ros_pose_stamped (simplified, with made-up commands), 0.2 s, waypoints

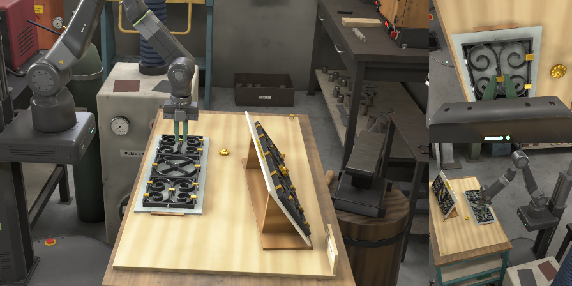R 505 -101 60, 0 0 -100, 100 1 0, 15. Base. Camera 664 -1749 858, -3 90 -44, 100 4 3
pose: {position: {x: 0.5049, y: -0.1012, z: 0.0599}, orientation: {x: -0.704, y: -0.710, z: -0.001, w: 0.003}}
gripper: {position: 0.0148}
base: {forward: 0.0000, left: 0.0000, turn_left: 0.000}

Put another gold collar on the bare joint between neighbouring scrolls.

pose: {position: {x: 0.5034, y: -0.0990, z: 0.0531}, orientation: {x: -0.705, y: -0.710, z: -0.001, w: 0.003}}
gripper: {position: 0.0067}
base: {forward: 0.0000, left: 0.0001, turn_left: 0.000}
